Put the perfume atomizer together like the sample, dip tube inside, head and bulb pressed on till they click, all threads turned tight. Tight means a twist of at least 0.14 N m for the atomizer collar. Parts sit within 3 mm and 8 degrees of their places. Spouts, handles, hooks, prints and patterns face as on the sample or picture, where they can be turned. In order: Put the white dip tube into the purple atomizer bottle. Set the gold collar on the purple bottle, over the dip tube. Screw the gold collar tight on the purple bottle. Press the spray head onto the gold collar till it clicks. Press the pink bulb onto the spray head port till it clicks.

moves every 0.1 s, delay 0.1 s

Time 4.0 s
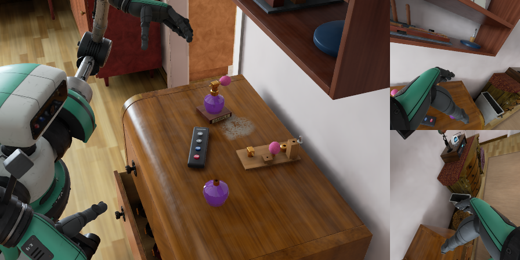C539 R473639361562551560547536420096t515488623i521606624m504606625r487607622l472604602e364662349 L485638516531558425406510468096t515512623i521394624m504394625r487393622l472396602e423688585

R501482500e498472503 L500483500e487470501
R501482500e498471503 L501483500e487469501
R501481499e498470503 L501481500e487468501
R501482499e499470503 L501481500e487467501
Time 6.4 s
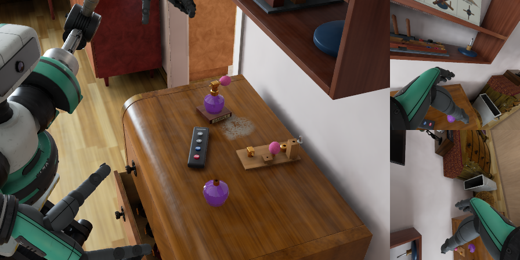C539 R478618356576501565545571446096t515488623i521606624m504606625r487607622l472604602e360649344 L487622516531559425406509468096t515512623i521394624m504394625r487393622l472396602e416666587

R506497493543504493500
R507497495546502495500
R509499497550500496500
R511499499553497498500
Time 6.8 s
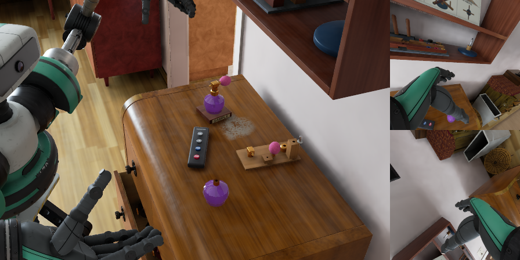C539 R481614353577457547550586496096t515488623i521606624m504606625r487607622l472604602e362661339 L487622516531559425406509468096t515512623i521394624m504394625r487393622l472396602e416666587

R512500503555494500500e517527492
R515502507557490502500e523531492
R518505513560485504500e528533493
R522509519563481508500e533532496
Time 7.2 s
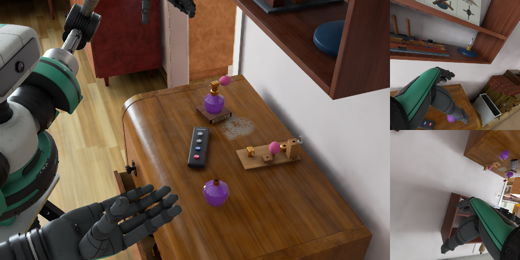C539 R488612353576435508545560566096t515488623i521606624m504606625r487607622l472604602e369674335 L487622516531559425406509468096t515512623i521394624m504394625r487393622l472396602e416666587

R527515527565476512500e538531499
R532519536567472515500e542528502
R535521545567468519500e546525506
R535521554565466522500
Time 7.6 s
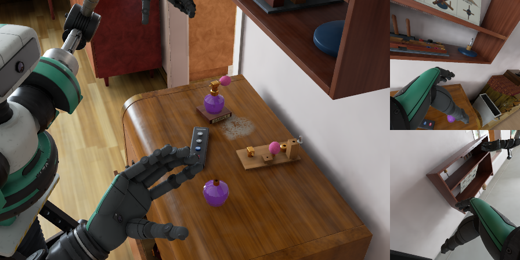C539 R501618364590459484508479597096t515488623i521606624m504606625r487607622l472604602e384687335 L487622516531559425406509468096t515512623i521394624m504394625r487393622l472396602e416666587

R533521564563464524500
R529521574561463527500
R526521582558463530500e550509521
R526525586556466534500e550504525
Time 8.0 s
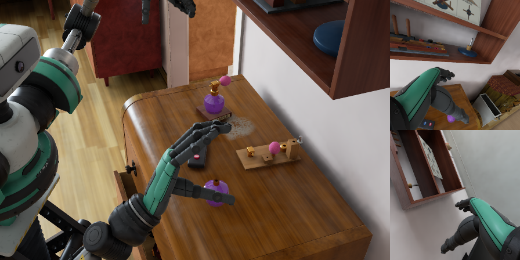C539 R515628394598500517493408540096t515488623i521606624m504606625r487607622l472604602e404697341 L487622516531559425406509468096t515512623i521394624m504394625r487393622l472396602e416666587

R528533579550475538500
R529544563538487539500
R527554547525497537500
R522561539515502536500
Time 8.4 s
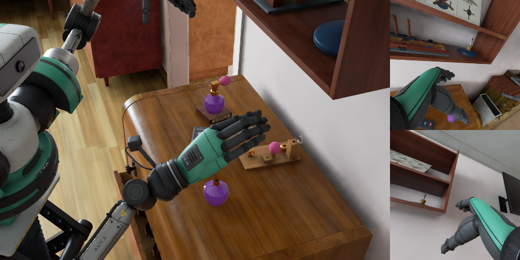C539 R526644425580525554542411480096t515488623i521606624m504606625r487607622l472604602e423700353 L487622516531559425406509468096t515512623i521394624m504394625r487393622l472396602e416665587

R514563537508503535500
R505563537504502534500
R497561537500501532500
R489557535498500529500
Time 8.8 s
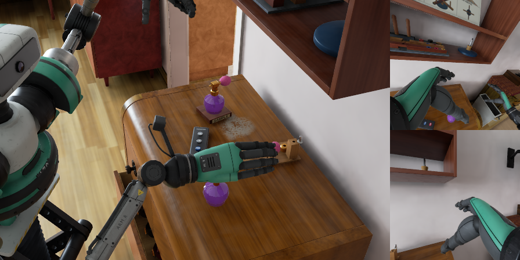C539 R530671442561555557578446469096t515488623i521606624m504606625r487607622l472604602e433701362 L487622516531559425406509468096t515512623i521394624m504394625r487393622l472396602e416666587

R483552532496499527500
R480546529495499525500
R478539525494498522500
R478533521494498519500
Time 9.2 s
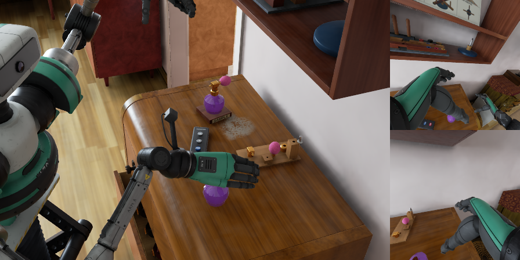C539 R522693455535577554593477472096t515488623i521606624m504606625r487607622l472604602e439702371 L487622516531559425406509468096t515512623i521394624m504394625r487393622l472396602e416666587

R479528517494498516500
R482522513495498512500
R486517509496498509500
R490512506497499507500
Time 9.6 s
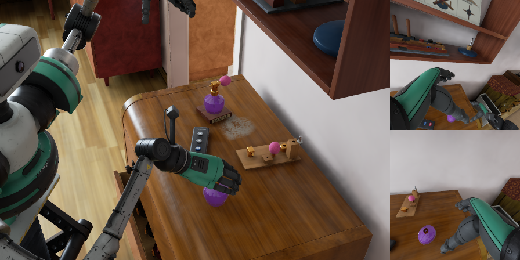C539 R513704462516586548597496476096t515488623i521606624m504606625r487607622l472604602e442702376 L487622516531559425406509468096t515512623i521394624m504394625r487393622l472396602e416666587

R494507503498500504500
hold
hold
hold
L505511502504500500500
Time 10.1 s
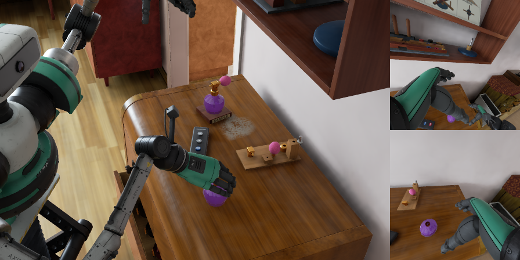C539 R511707463511588546597500477096t515488623i521606624m504606625r487607622l472604602e443702378 L487622516531559425406509468096t515512623i521394624m504394625r487393622l472396602e416666587

L512522504508501500500
R500501500 L519532505511502500500
L523539506514502499500
L526544507516502499500
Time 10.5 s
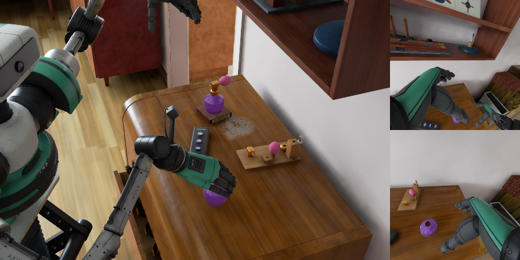C539 R511706463511588546597500477096t515488623i521606624m504606625r487607622l472604602e443702378 L491630517530566431405512470096t515512623i521394624m504394625r487393622l472396602e419669587

L527546508516502499500
L526547508517502499500
L526547508517502499500
L526547508517502499500
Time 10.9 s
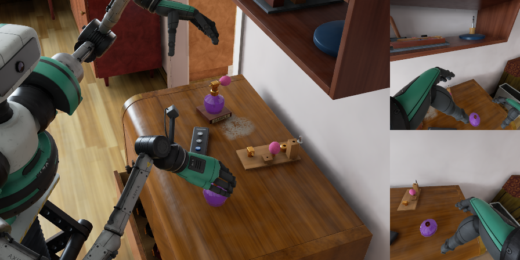C539 R511706463511588546597500477096t515488623i521606624m504606625r487607622l472604602e443702378 L503648521529580447405519477096t515512623i521394624m504394625r487393622l472396602e427679585

L526547508517502499500
L526547508517502499500e497496501
L526547507517502499500e494489503
L526548508517502499500e485467506
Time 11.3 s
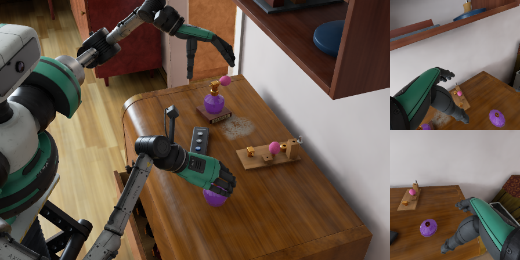C539 R511706463511588546597500477096t515488623i521606624m504606625r487607622l472604602e443702378 L515668525528590467404524486096t515512623i521394624m504394625r487393622l472396602e428684585

L526547510517501498500e480442504
L525547510517501498500
L525546508516502499500
L525543506515502499500
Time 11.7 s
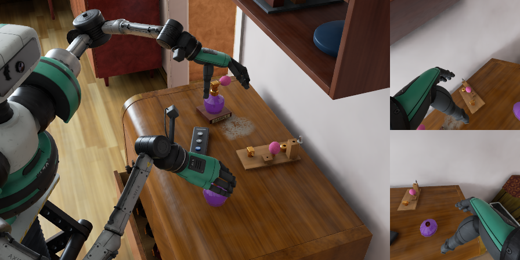C539 R511707463511588546597500477096t515488623i521606624m504606625r487607622l472604602e443702378 L526688530528596491404528495096t515512623i521394624m504394625r487393622l472396602e423667585

L524540505513501499500
L519532504511501499500
L514522503508501499500
L507511501
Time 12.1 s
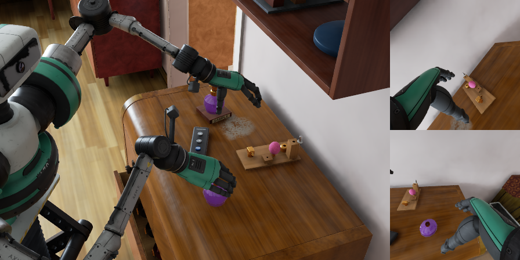C539 R511707463511588546597500477096t515488623i521606624m504606625r487607622l472604602e443702378 L536704533528595510404528504096t515512623i521394624m504394625r487393622l472396602e430655579

L502504500501500499500
hold
hold
L500501500
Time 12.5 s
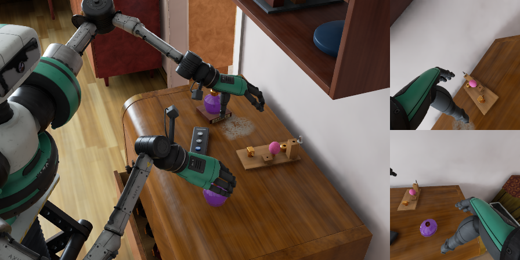C539 R511706463511588546597500477096t515488623i521606624m504606625r487607622l472604602e443702378 L538707533529595513404529506096t515512623i521394624m504394625r487393622l472396602e432653578

Lr500502500
Li501500500m501500500r500520501l501508504
Li502500500r501552487l503537506
Lm502500500r502562458l507561486
Li502500500r502542447l506554460
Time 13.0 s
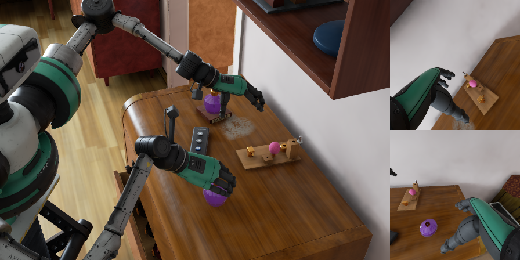C539 R511706463511588546597500477096t515488623i521606624m504606625r487607622l472604602e443702378 L538707533529595513404529506096t515512623i522395624m505394625r488432617l473420609e432653578

Lr502515460l505527455
Lr501502486l501504473
Lr500500498l500500491
Lr500500498
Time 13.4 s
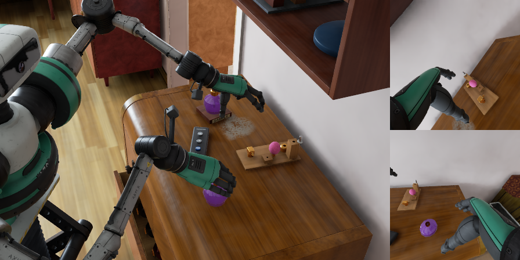C539 R511706463511588546597500477096t515488623i521606624m504606625r487607622l472604602e443702378 L538707533529595513404529506096t515512623i524395624m506394625r490460569l479461564e432653578

Rr500499500 Lr500500498l500500498
Ri501500500m501500500r500480501l501492504 Lr500500498
Ri502500500r501448487l503463506 Lr500500498l500500498
Ri502500500m502500500r502437457l507439486 Ll500500498
Rr502458447l506445457
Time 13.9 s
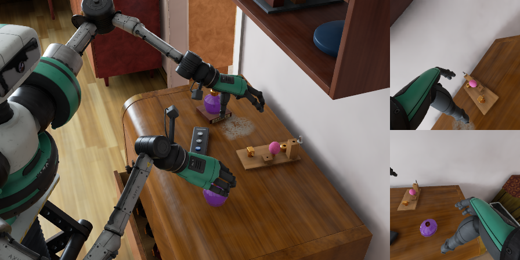C539 R511706463511588546597500477096t515488623i522605624m505606625r488583622l473592608e443702378 L538707533529595513404529506096t515512623i524395624m506394625r490460567l479461561e432653578

Rr502485460l505473453
Rr501499487
Rr500500498l500501493
R500503500501500500500r500500498l501500498 L501502500t500497501i500506501m500503500
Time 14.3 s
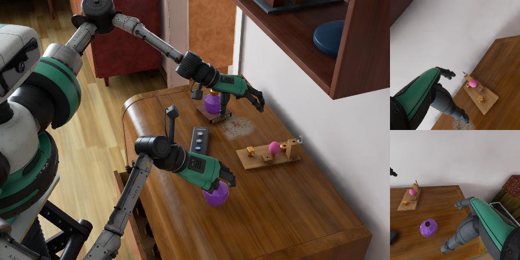C539 R511706463511588546597500477096t515488623i523606624m506606625r490540569l479538562e443702378 L538707533529595513404529506096t515512623i524395624m506394625r490460566l478461560e432653578

R501510501506500499500r500500498l500500499 L510503501499499500500t500492501i500511501m500508500
R501518502513500497500r500500498 L522504502498499500500t500488501i500514501m500512500
R503528502520501495500r500500498l500501499 L533506502497499500500t500488500i500512500m500512500
R504535502525502494500 L541507503497499499500t500489500i500511500m500512500
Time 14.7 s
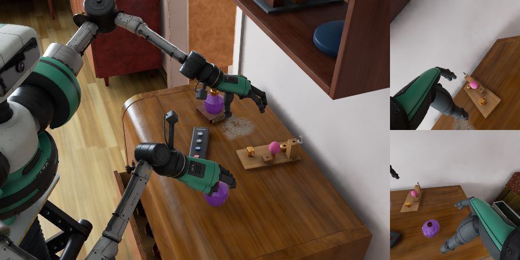C539 R511710464513583554597500477096t515488623i523606624m506606625r490540568l479538560e440707376 L542708534529595512404529505086t515504624i524406626m506401625r490460566l478461560e435652576

R504540503529502493500 L547507504497499499500t500488500i500511500m500512500
R503542504530502492500 L550507505496499499500t500486500i500511500m500512500
R502543504525501493500 L551507504496499499500t500488500i500512500m500512500
R501540503519501494500 L550507504496499499500t500489500i500511500m500512500
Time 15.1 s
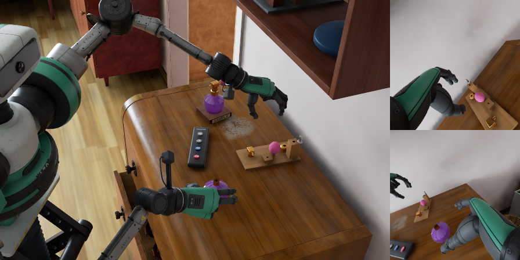C539 R513724466521555581597500475096t515488623i523606624m506606625r490540566l479539560e425725373 L561711535529596507404528502056t515490624i524420626m506417625r490460566l478461560e449649565

R500533502511501497500e482516505 L547506504497499498500t500490500i500506500m500510500
R500526501505501499500e491507503 L542505504497499498500t500497500i500504500m500505500
R500514500 L534504504t500497500i500501500m500503500
R499506501501500500500 L525504503498500499500i500502500
